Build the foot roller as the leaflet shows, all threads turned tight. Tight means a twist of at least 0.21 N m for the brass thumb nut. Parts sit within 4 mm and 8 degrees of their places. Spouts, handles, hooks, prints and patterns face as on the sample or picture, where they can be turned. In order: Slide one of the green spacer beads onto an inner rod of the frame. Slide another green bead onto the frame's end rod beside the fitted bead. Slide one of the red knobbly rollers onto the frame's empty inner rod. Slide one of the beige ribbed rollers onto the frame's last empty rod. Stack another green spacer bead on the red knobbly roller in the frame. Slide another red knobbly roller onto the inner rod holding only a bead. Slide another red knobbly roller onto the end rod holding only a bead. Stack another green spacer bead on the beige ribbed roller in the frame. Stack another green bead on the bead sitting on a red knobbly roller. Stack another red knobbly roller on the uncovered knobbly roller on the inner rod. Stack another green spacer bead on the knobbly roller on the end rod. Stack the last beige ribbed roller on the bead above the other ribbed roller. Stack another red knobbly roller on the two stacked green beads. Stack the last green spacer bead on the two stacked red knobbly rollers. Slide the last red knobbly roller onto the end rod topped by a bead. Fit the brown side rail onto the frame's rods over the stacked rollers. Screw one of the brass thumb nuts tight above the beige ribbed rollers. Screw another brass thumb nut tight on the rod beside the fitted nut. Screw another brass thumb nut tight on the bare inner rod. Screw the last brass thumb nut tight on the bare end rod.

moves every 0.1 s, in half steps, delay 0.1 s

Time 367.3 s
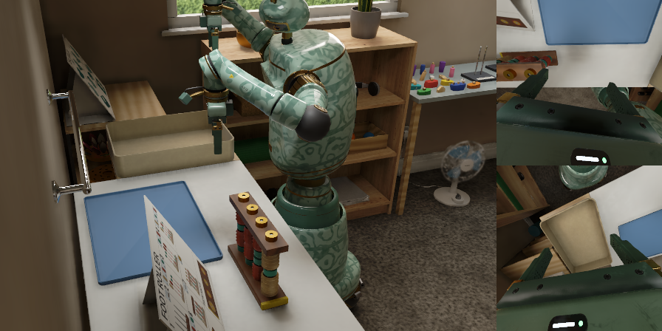C528 R469636714500600500515500401110e468602783 L477666585500600499491501600110e539638561

hold
hold
hold
hold
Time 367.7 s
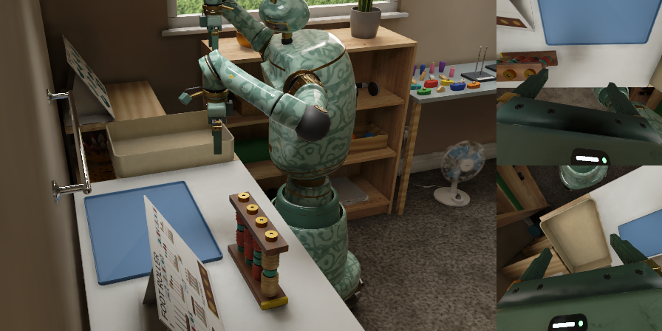C528 R469636714500600500515500401110e468602783 L477666585500600499491501600110e539638561

hold
hold
hold
hold
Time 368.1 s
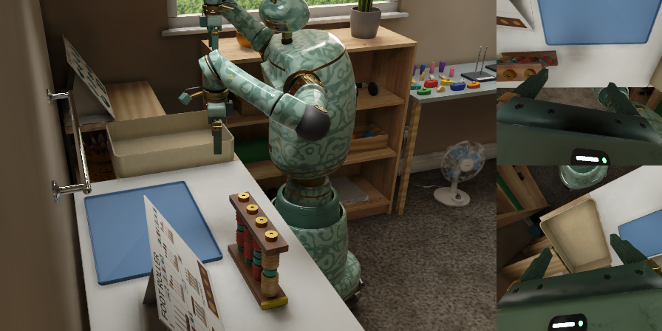C528 R469636714500600500515500401110e468602783 L477666585500600499491501600110e539638561

done
